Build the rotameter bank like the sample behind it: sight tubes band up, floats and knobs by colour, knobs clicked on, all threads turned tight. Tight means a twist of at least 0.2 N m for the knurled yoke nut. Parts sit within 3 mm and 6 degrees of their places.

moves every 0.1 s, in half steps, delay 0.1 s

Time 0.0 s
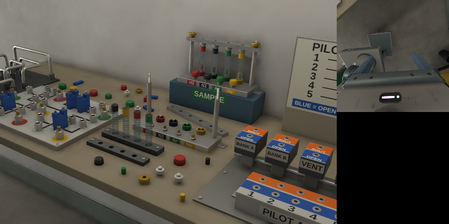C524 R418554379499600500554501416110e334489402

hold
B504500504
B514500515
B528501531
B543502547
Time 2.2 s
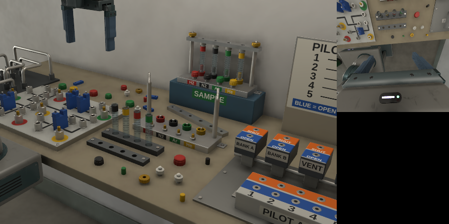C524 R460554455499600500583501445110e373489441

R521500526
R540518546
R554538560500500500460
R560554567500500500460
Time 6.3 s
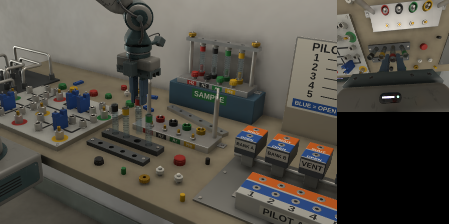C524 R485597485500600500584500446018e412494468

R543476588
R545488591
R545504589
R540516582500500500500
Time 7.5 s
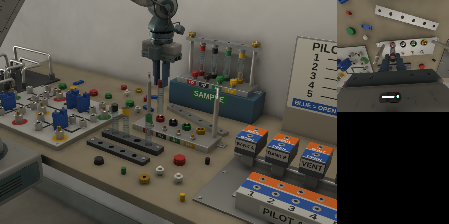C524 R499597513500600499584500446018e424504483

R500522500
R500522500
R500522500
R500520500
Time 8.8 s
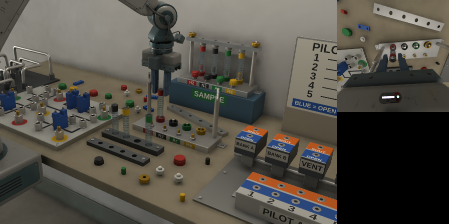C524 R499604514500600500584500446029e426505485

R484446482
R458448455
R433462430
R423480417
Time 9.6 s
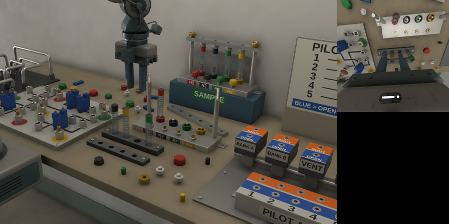C524 R480594493500600500584500446032e408493468

R486536484
R496522497
hold
hold
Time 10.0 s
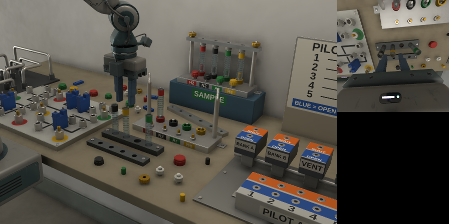C524 R475601488500600500584500446032e406492466

hold
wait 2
R502514500
R502530500
R500538500
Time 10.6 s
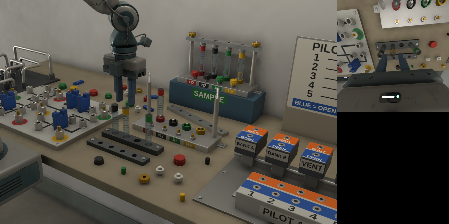C524 R475602488500600500584500446032e406492467

R500534500500502502500
R500520500
hold
R500500500
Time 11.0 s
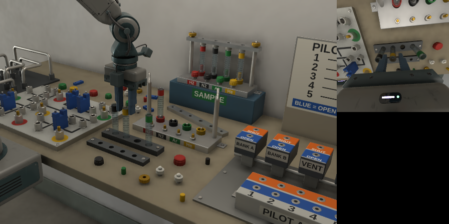C524 R475608488499600500583501445032e410494469

R500500500500500498481
R500500500
hold
hold
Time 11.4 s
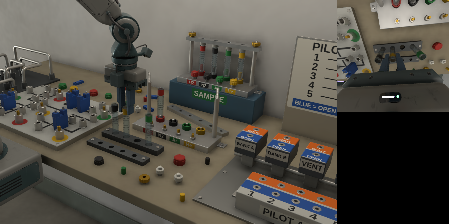C524 R475608488500600500583500445018e410494469

hold
R500500500500500500492
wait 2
R500474500
R506448499
R531426502
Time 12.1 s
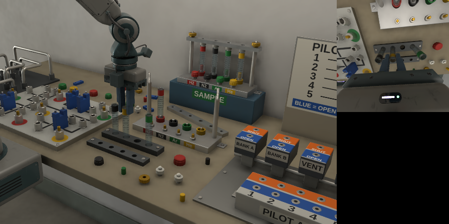C524 R475607488500600500583500445018e409494469

R559426507
R590440511
R604458512
R614474512
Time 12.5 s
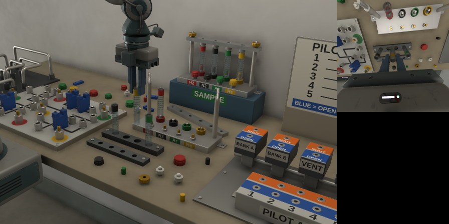C524 R486593489500600500583500445018e411494469

R616482512
R617486514
R617492514
R612510513
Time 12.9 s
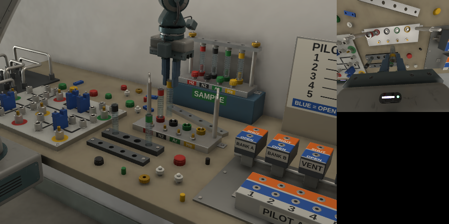C524 R509588491499600499583501445018e427502475

R602530510
R567544506
R531544504e532532514
R506528501
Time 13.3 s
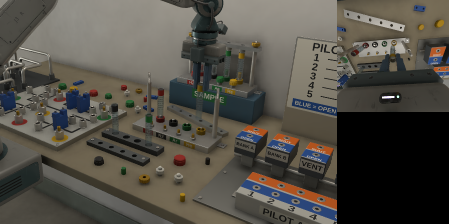C524 R528593494499600499583501445018e444516479

R500512502
R500502500500500500500
hold
hold
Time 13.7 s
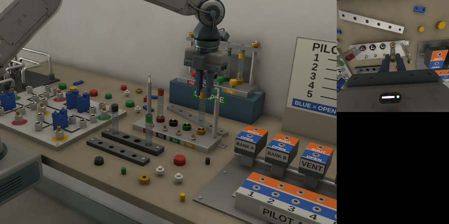C524 R529597494499600500583500445018e445517480

R500508500
R500516500500500498500
R500522500
R500522500
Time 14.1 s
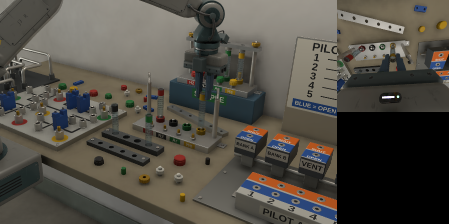C524 R529599494500600500583500445018e445517481

R500524500
R500522500
R500512500
hold
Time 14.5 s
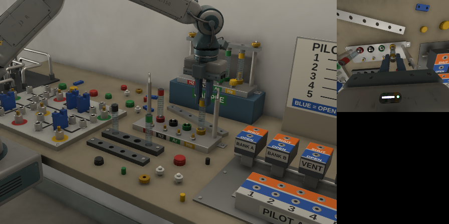C524 R529603494500600500583500445018e446518481

hold
R500500500500500500511
hold
hold
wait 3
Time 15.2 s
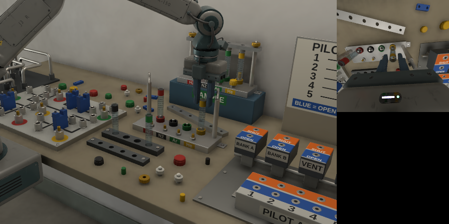C524 R529603494500600500584500445029e446518481

R500486500
R500464500
R485442492
R457430479
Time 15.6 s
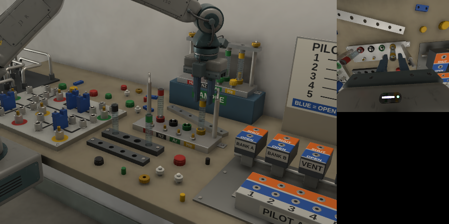C524 R529600494500600500584500445029e446518481

R428440468
R408462459
R400488454500500502503
R396502452
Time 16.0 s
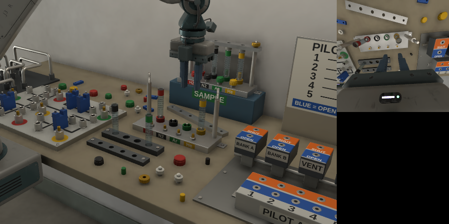C524 R517589488501600500584499445029e433506476

R400518454
R406538459
R430550468498500502500
R462552482
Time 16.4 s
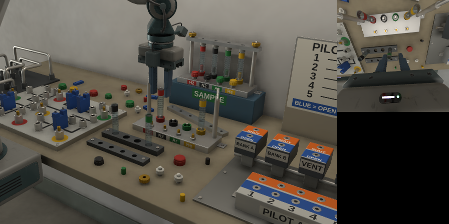C524 R497593479500600500583500445032e418497469

R489540493
R500522500
hold
hold
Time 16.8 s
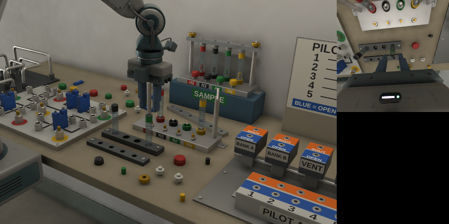C524 R492601477499600500583500445032e418496468

R500500500
R500502500
R500514500
R500528500
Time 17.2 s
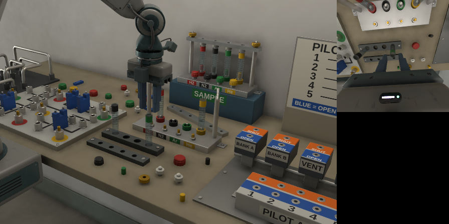C524 R492601477499600500583500445032e418496469

R500538500
R498534500
R498522500
hold
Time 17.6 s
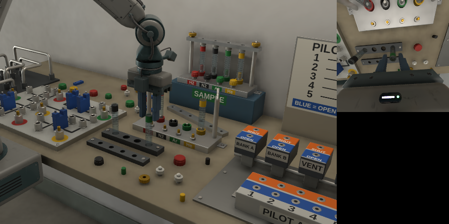C524 R492607477499600499583500445032e421498470

hold
R500498500500498500481
hold
hold
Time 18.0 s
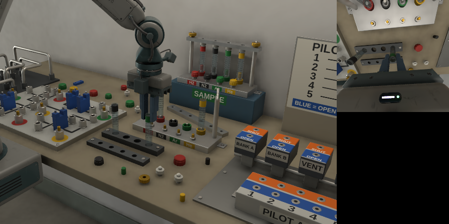C524 R492608477499600500584500445018e421498470

hold
R500500500500502500493
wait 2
R500480500
R502458502
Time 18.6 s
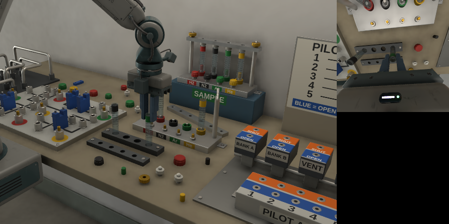C524 R492608477499600500583500445018e421498470

R516434512
R531426526
R552438544
R565458559
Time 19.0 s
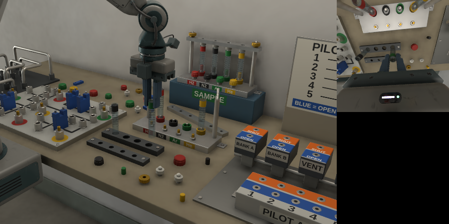C524 R495597479499600500583500445018e418497469

R577478567
R579488569
R576502565
R570516560
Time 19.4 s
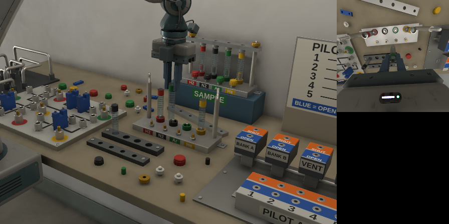C524 R509591492499600499583500445018e428503476

R547530539
R522534519
R504522503
hold
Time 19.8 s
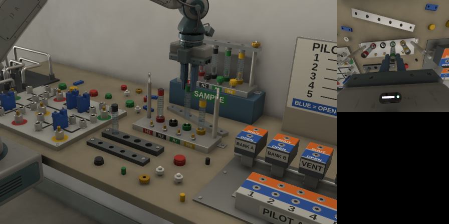C524 R519595500499600499583500445018e438511481

hold
hold
R500508500502500500500e501504506
R500518502
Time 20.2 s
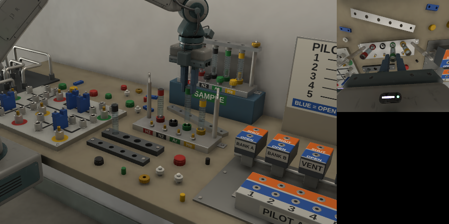C524 R519596500499600499583500445018e438511482

R500524502
R500522500
R500522500
R500520500
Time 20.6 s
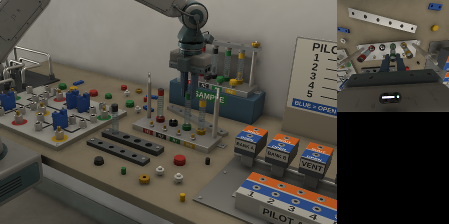C524 R519601500500600500583500445018e439513483

R500514500
hold
hold
R500502500500500502511
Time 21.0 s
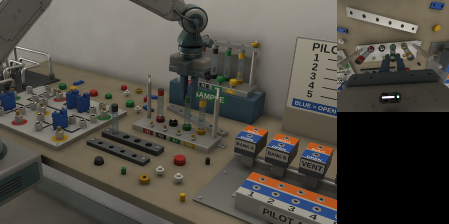C524 R519603500500600500583501445018e439513483

hold
R500500500
hold
R500494500
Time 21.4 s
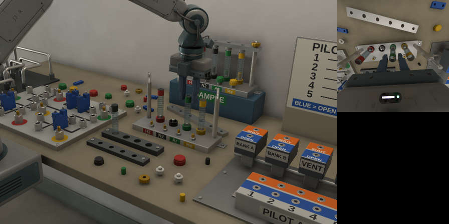C524 R519603500499600500583501445029e440514483

R500476500500500498500
R496452498
R469434496
R439432491
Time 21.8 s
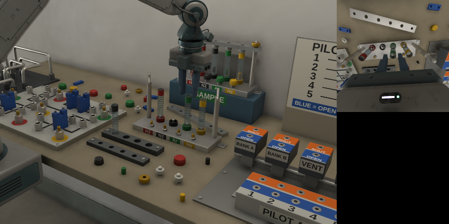C524 R519599500499600500583501445029e438512482

R408450489
R391472485498500500503
R385492486
R385500484
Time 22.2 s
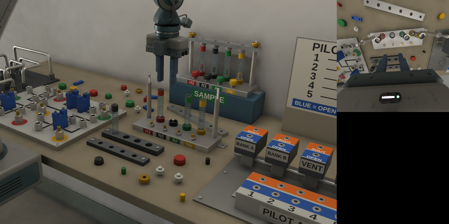C524 R500589498500600500583500445032e423501477

R385504484
R387510483
R394528487
R408546487
